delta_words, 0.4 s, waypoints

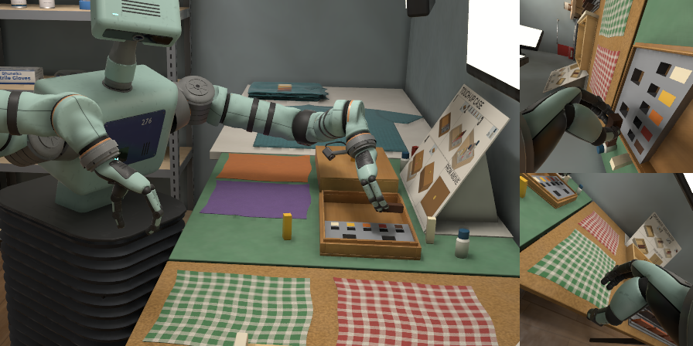R -200 410 1001, 0 100 0, 94 0 -33, 44, tips 13 11 104, 20 67 105, 5 68 105. L 261 466 1268, 49 87 -6, 12 0 99, 12, tips 13 -26 104, 20 -52 105, 6 -51 105. Base. Camera 553, 0 30 95, 100 -1 0

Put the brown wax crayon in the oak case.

R right 0 tipaway 0 open 1t500500500i500500500m500500500 L up 30 tipaway 0 close 12t500493498i500503499m500505498 B500500500
